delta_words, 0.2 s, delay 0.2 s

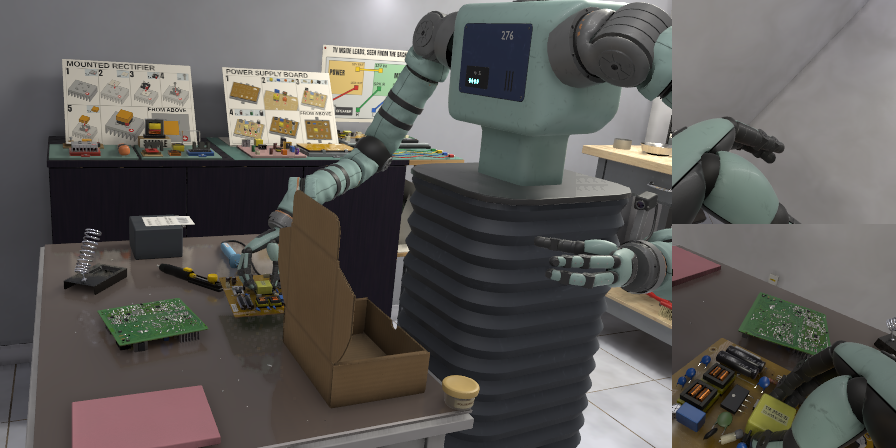R -112 454 1150, 14 90 -41, -95 0 -30, 24, tips 12 18 105, 18 54 105, 4 55 104. L 263 214 699, -99 -6 14, 14 2 99, 81, tips 13 10 103, 18 -89 104, 3 -89 105. Base. Camera 513, 2 27 96, 100 -7 0

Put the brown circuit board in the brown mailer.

R right 70 up 45 away 31 tipaway 10 ccw 5 tipleft 1 close 15t504527491i499482493m500493497 L right 1 up 1 away 1 tipaway 0 B500500500
